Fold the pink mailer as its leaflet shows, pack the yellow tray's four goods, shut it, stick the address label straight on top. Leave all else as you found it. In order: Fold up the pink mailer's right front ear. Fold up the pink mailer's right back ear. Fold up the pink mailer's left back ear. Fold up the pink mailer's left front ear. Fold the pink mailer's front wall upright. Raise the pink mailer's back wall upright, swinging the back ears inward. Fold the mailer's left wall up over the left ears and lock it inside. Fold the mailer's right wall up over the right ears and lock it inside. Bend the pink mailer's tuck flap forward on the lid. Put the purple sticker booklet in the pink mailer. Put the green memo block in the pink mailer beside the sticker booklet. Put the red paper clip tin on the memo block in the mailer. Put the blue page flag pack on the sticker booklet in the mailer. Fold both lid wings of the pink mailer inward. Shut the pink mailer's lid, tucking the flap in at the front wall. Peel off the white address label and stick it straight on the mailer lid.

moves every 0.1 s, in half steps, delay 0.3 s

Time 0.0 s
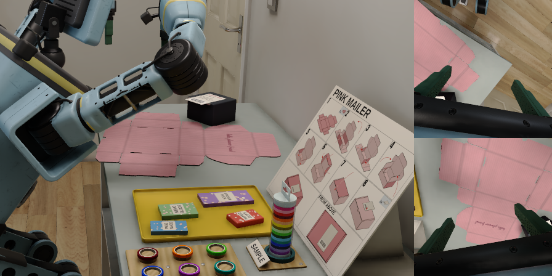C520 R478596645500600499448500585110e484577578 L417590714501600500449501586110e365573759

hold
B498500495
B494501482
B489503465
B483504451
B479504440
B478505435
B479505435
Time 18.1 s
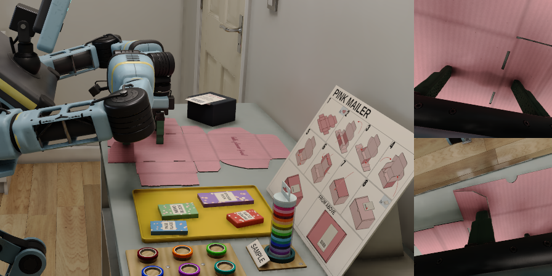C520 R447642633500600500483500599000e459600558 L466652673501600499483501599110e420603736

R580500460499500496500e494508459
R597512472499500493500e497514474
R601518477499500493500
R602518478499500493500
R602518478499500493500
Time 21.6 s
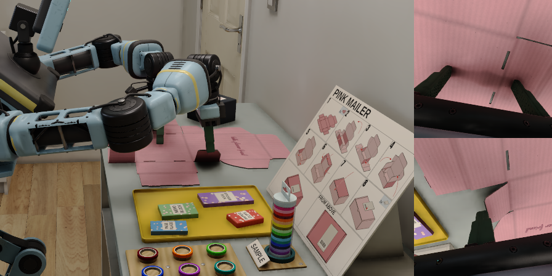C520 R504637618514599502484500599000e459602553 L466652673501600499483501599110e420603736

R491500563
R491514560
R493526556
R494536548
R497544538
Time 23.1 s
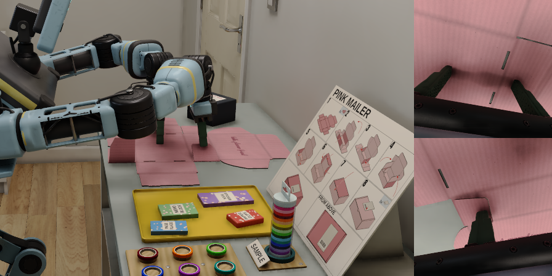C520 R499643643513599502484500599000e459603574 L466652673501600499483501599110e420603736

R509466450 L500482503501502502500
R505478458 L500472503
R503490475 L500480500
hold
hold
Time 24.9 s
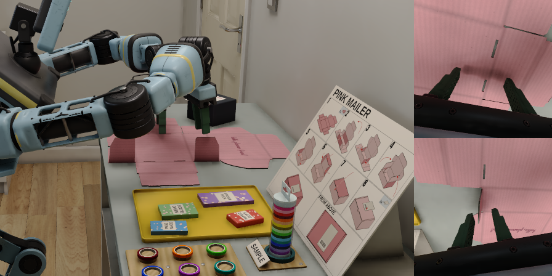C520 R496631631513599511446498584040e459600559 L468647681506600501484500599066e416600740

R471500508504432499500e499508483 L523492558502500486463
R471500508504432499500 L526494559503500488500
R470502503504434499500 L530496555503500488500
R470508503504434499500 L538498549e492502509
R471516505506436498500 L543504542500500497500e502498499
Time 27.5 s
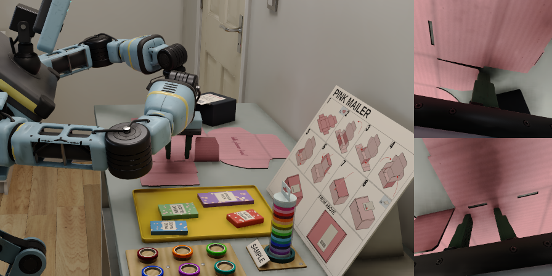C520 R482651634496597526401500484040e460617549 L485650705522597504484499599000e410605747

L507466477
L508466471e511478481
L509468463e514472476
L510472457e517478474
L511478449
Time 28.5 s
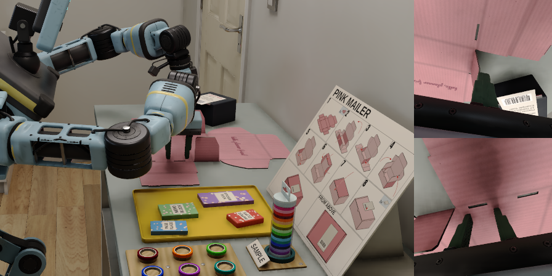C520 R482651634496596526401501484040e460617549 L487634689522597504484500599000e417596737

L511544456e519514475
L510552467e516516482
L507556479e511520489
L503554488e509518493
L503532490e505512496
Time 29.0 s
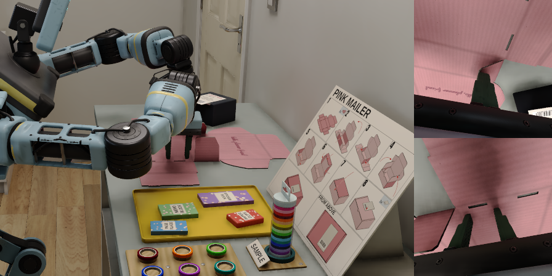C520 R482651634496596526401501484040e460617549 L490640674523597503484501599000e424597728

L502516496
L503486500
L501460504
L499440518
L496436537
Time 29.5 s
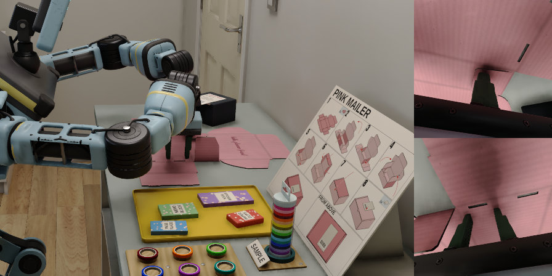C520 R482651634496596526401500484040e460617549 L490647672522597504484500599000e426601726

L494442553
L487456564e470476536
L459478558499500506500
L431500544497500510500
L415514534499500511500
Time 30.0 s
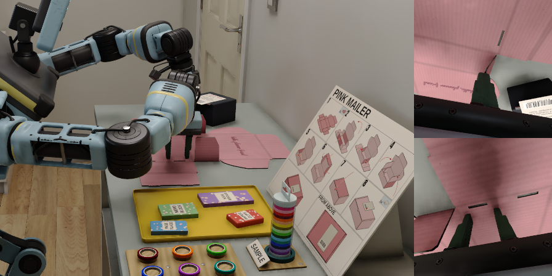C520 R482651634496596526401500484040e460617549 L489633680522597504484500599000e422596729

L405518528497500512500
L403520522497500512500e451508551
L402522524498500514500e447506549
L402520524498500514500
L403520522498500514500
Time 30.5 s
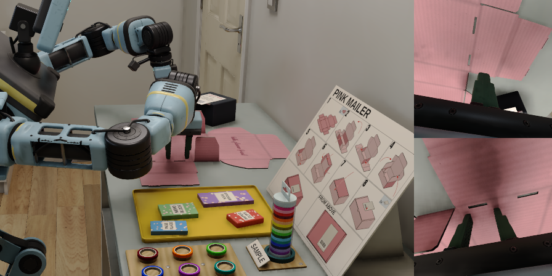C520 R482651634496596526401500484040e460617549 L468633691515599502484501599000e410596745

L406526523498500514500
L413534522498500514500
L443554514497498510500
L475570504e483524514
L493560501500500503500
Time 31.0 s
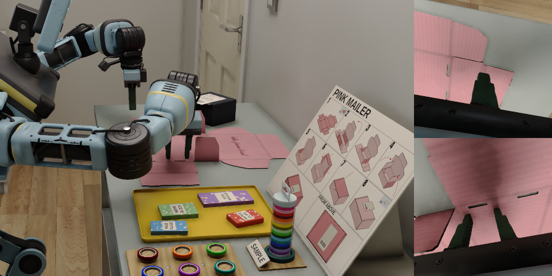C520 R482651634496596526401500484040e460617549 L441639698503600501484500599000e396599757

L500540500
L503520500
hold
L503506500
hold
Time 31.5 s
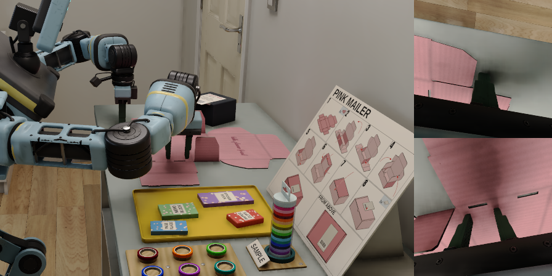C520 R482651634496596526401500484040e460617549 L436653699500600500484500599000e390605761

hold
L503504498
L502500493
L503500488
L506500485
L504500489
L503498495
L503494495
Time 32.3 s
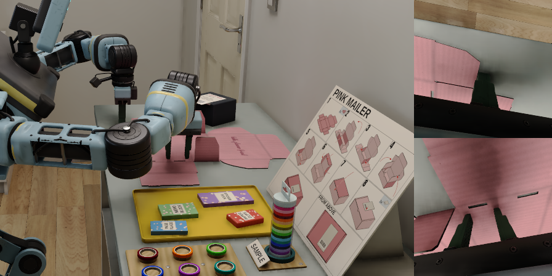C520 R482651634496596526401500484040e460617549 L436652697500600500484500599000e392605760

L505488496
L505482493
L507478492
L507472489
L508468484
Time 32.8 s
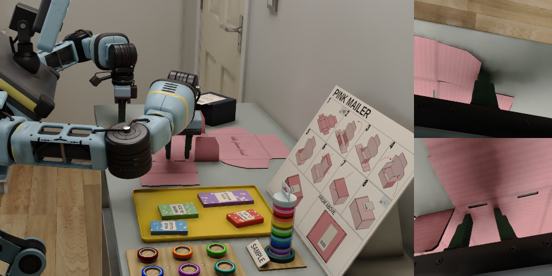C520 R482651634496597526401500484040e460617549 L436650697500600501484499599000e393604760

L508466478
L509468473
L510470464
L512472457
L515478448e534474468
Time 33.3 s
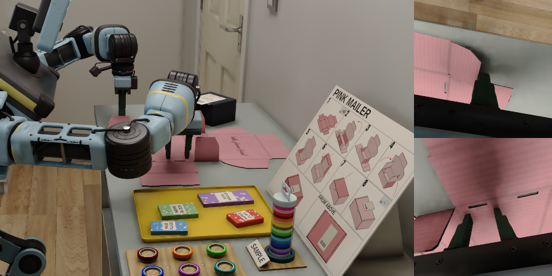C520 R482651634496597526401501484040e460617549 L436642694500600501484499599000e395601758

L516486442e537474463
L515494438e540480461
L513502439
L513514442
L511526446
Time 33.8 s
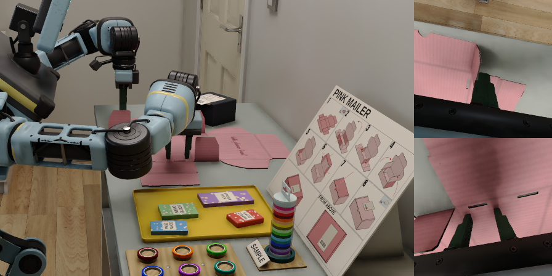C520 R482651634496596526401500484040e460617549 L438636681500600500484500599000e403595750

L510536454
L509544463
L507546474
L505544483
L502532493e505506496
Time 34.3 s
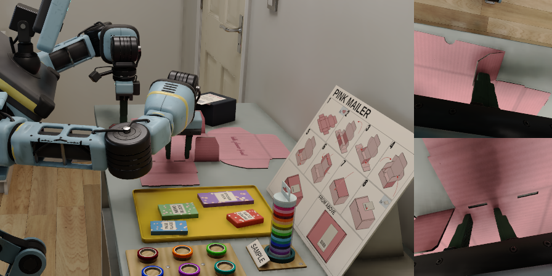C520 R482651634496596526401500484040e460617549 L441643666500600500484500599000e415595739

L503516498e500498500
L503490500e499494498
L502466503e492484503
L500448516
L497438528
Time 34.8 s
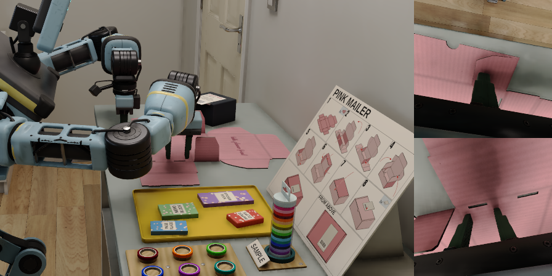C520 R482651634496596526401500484040e460617549 L441648664500600500484500599000e417597737

L495444542
L495454552
L494468551
L493478543
L497490525
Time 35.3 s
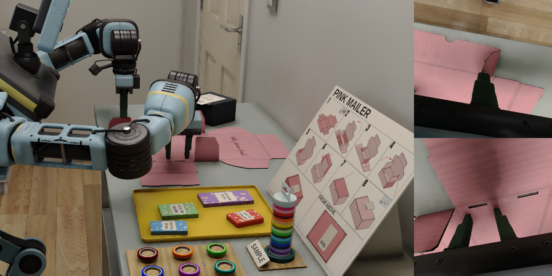C520 R482651634496596526401500484040e460617549 L440634672500600500484500599000e410592743

hold
L503502500
hold
hold
hold
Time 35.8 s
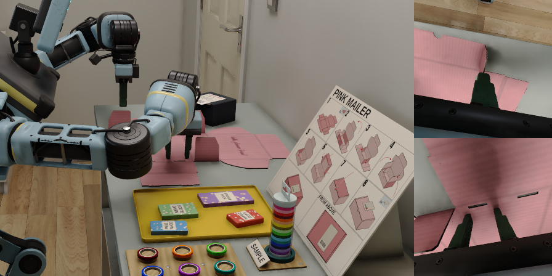C520 R482651634496596526401500484040e460617549 L439631678500600500484500599000e406592747

L504502499
L506502501
hold
hold
L503502500
hold
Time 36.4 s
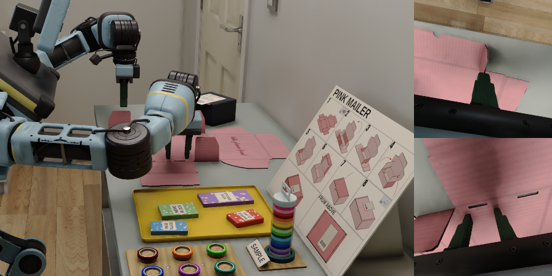C520 R482651634496596526401500484040e460617549 L439631678500600500484500599000e406592746

L499502493500512500500
L493502478500534500500
L487502464500552500500e520496480
L485500458500562500500e521496478
L484500457500568500500e526502475
L485504455498568501500e529508472
L486508450498568501500e531506468
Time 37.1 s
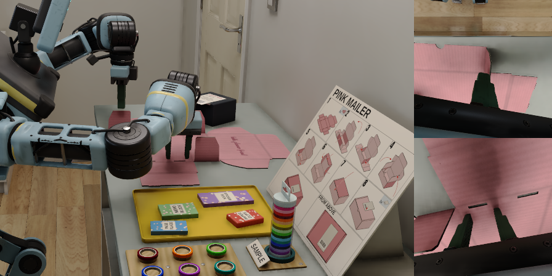C520 R482651634496596526401500484040e460617549 L437631673500600500512500599000e410591743

L485516445501568502500
L487522441500566500500
L491528436498566501500
L491532433498568501500
L491534431500568500500
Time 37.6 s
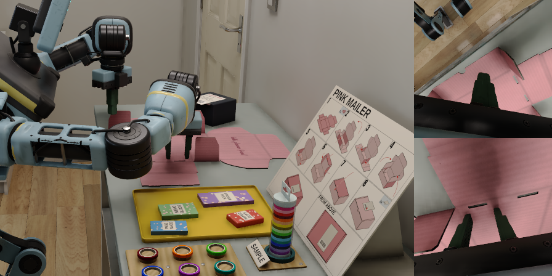C520 R482651634496596526401500484040e460617549 L433633661500600500565500576000e417593735

L493546442500556500500e532524447
L494566464500538500500e523534467
L498570484500520500500e515540486
L501556494e508530497
L502532499
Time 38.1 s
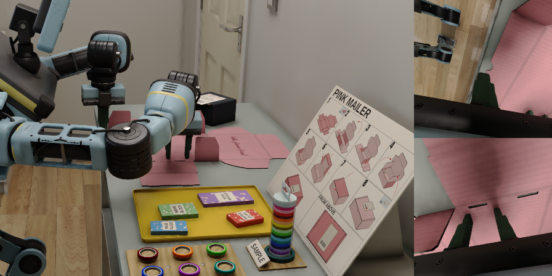C520 R482651634496596526401500484040e460617549 L429642643500600500597500525000e428599720

L501512502
L501510502
hold
hold
L507506502
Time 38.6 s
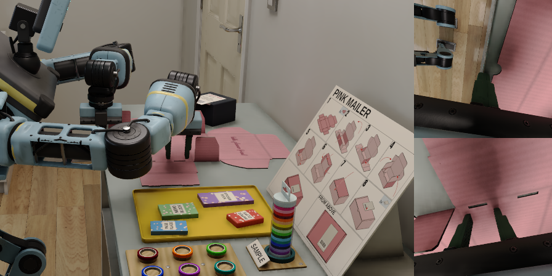C520 R482651634496596526401501484040e460617549 L429653641501600500599499516000e430605718

L511504504
L518504504
L522504506500500500500
hold
L511504504
hold
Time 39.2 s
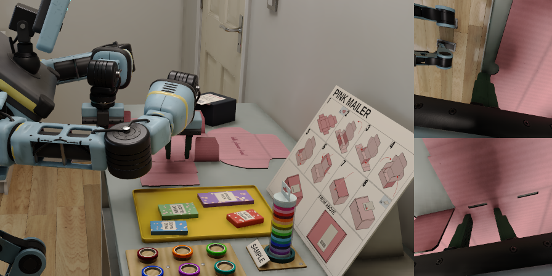C520 R482651634496596526401501484040e460617549 L431653641500600500599500516000e430606718

L510502503
L510498503
L511492504
L512482503
L514476502
L517470502
L522464503
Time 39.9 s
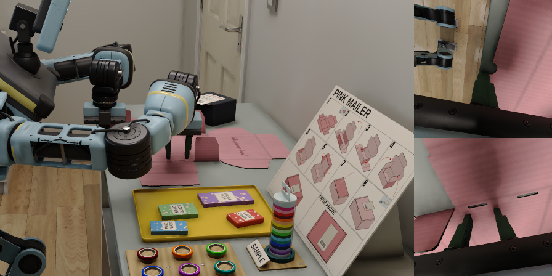C520 R482651634496596526401501484040e460617549 L431652642499600500599501515000e430605719

L530460502
L530462502
L509472498
L485482494
L482490496
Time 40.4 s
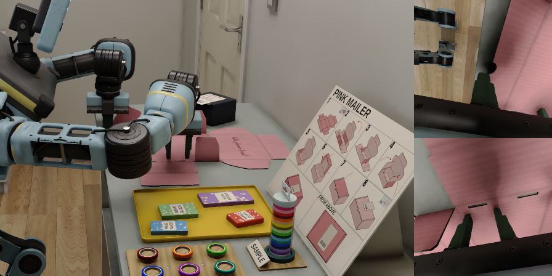C520 R482651634497597526401501484040e460617549 L434643642499600500599501515000e429601718

hold
hold
hold
L507504499494500499540
L513506497486500495540
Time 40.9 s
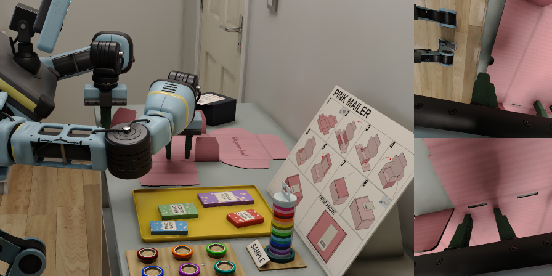C520 R482651634496596526401501484040e460617549 L432640642500600500599500516000e429599718

L519510495479500493540e491518530
L523514494477500493540
L526520495478500492540
L526524497481502492540
L526530500486502495540
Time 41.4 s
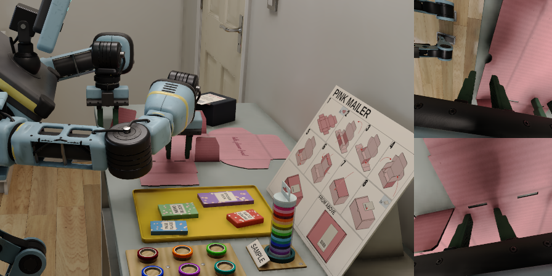C520 R482651634496596526401501484040e460617549 L435641641504599489599498516041e427603724

L525534503494500499533
L528530503
L528520503
L524510504
L521504504
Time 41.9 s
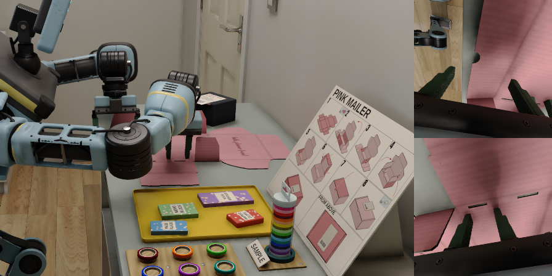C520 R482651634496596526401501484040e460617549 L441648641508597477599496516110e426612728

L521502504
L520500502497500500500
L514496502
L508492501500500503500
L512482503498502504500
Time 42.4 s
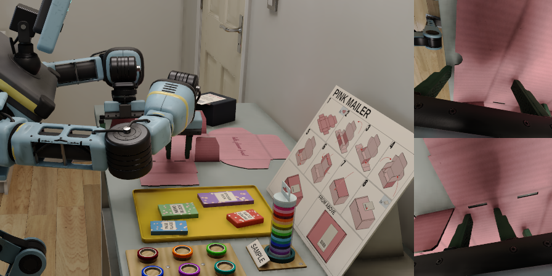C520 R482651634496596526401501484040e460617549 L447650641508597476599496516110e426613728

L517472502497502505500
L524468504495500504500e499482498
L528468503
L535468506496498498500
L538472506493498498500
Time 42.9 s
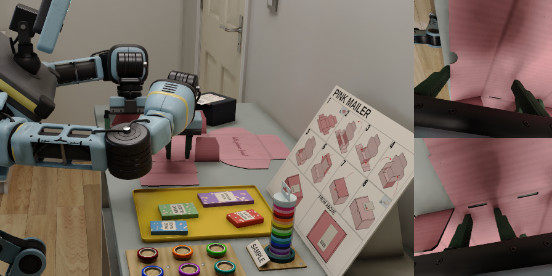C520 R482651634496596526401501484040e460617549 L450645642504596474599500514110e426611728

L542476508492498496500
L545482508493500498500
L545490508496500498500
L541498506496500498500
L528520503
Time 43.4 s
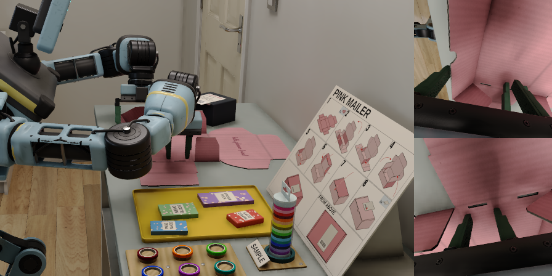C520 R482651634496596526401501484040e460617549 L458637643504595468599501515110e426610727

L514542502498500501500
L506552501499502506500
L502550499499502508500e500524503
L499544498499502506500
L500536500500502503500
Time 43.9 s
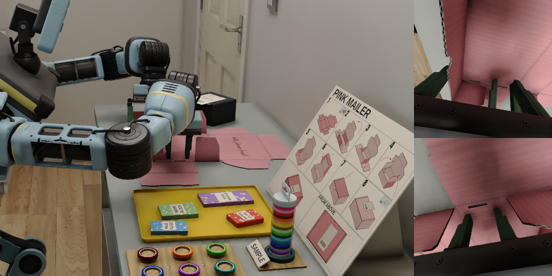C520 R482651634496596526401501484040e460617549 L464640644503594466599502514110e427613727

L503534500
L503528500
L503522500
hold
hold
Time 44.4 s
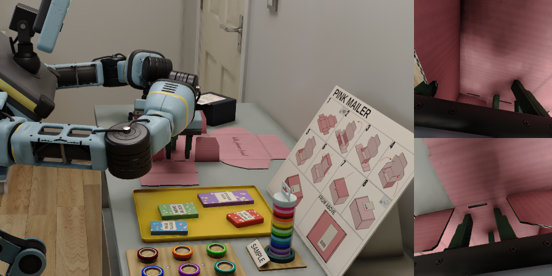C520 R482651634497596526401501484040e460617549 L464650643499594465599506512110e427618728

R499520498498500501540
R499500498498500501540
R498472497498502501540
R504430499500502500527
R513406500498502501500
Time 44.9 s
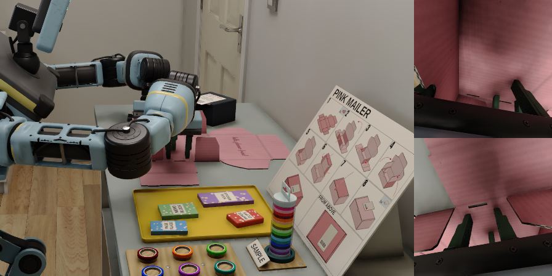C520 R482651634497596526401501484055e460617550 L464650643501594465599503513109e427618728

R533414497489502499500e497438535
R557436491479502496500e496436554
R576472486469500496500e494448571
R583508483466500496500e494458576
R560538486475500497500e497486551
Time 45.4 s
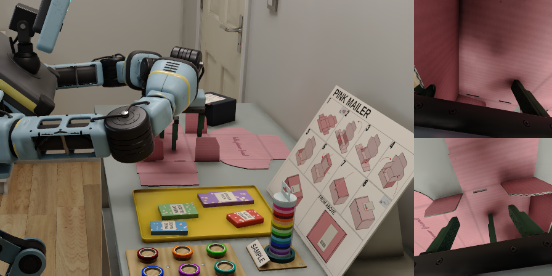C520 R485634633497597522401500486090e460607554 L464650643501594465599503513110e427618728

R527558492488500497500e503512513
R509566495
R504554499
R503534500
hold
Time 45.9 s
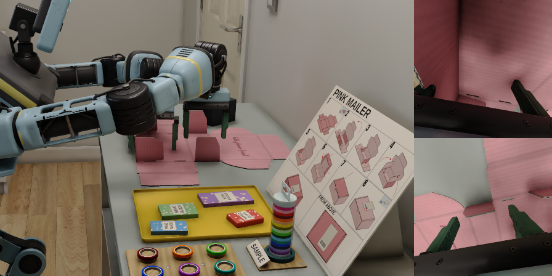C520 R500639630500600500401500485090e459602567 L464650643502594465599503513110e427618728

hold
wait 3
R503504500
hold
hold
hold
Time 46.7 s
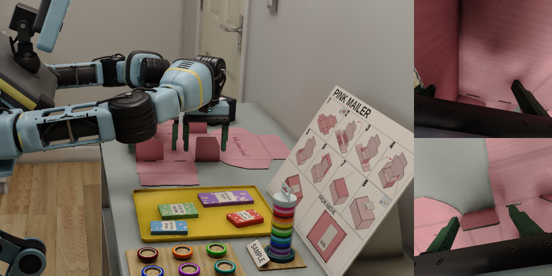C520 R500644630500600500401500486090e460604566 L464650643502594465599503513110e427618728

R498504501
R494504502
R493502501
R494498499
R493492501
R490488500
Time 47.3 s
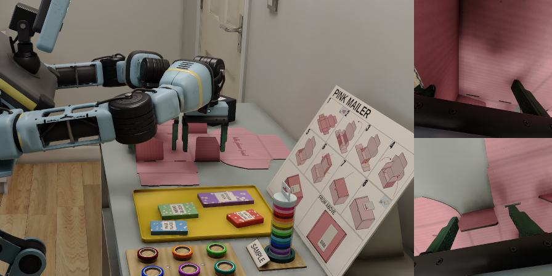C520 R499645630500600500401500486090e460604566 L464650643502594465599503513110e427618728

R486484498
R482482496
R478480497
R473480495
R466482496
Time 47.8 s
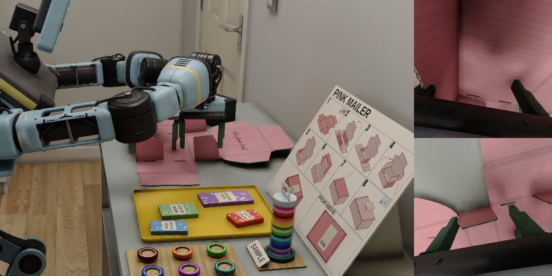C520 R497641630501600500401501486091e459602564 L464650643502594465599503513109e427618728

R463486496
R462492494e498490484
R462496494e496488482
R459500494498500504500e494486482
R459504494e493482478
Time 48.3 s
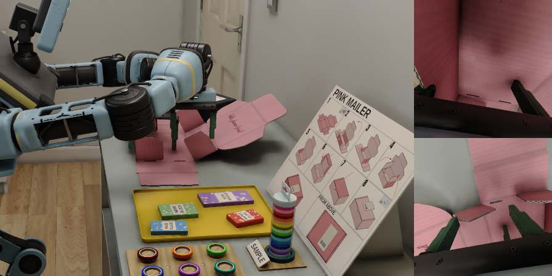C520 R491635629502600501401502486091e459600561 L464650643502594465599503513109e427618728

R462508494e494488479
R465512494
R467516493
R471518495
R476518496
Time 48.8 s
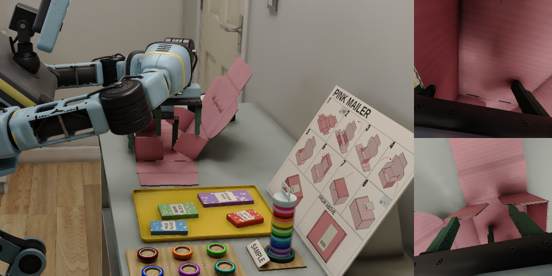C520 R480633627502600500401502486090e457595555 L464650643502594465599503513110e427618728

R482518496
hold
R494514499
hold
hold
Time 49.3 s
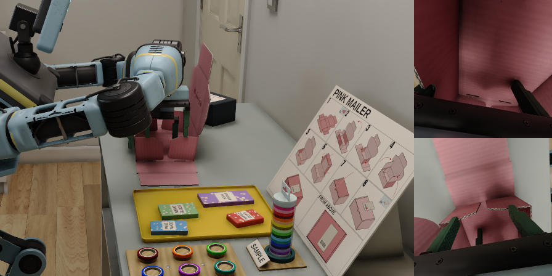C520 R474634626502600500401502486089e457596553 L464650643502594465599503513110e427618728

R494520505500500503486
R492526509
R494526512
R495524514500502500500 L500516500
L498498501
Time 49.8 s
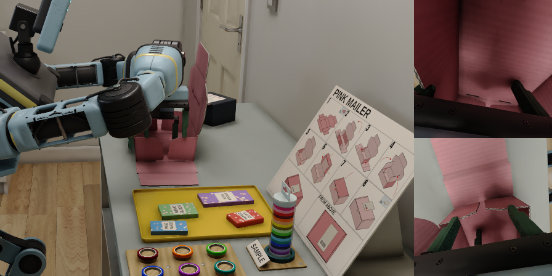C520 R473635627500600500401500486075e457596554 L464650643502594465599503513109e427618728

L496474501499502508500
L492442506499502506500
L490418516e497452500
L489414529504496502500e491444507
L489422541510490503500e487448510
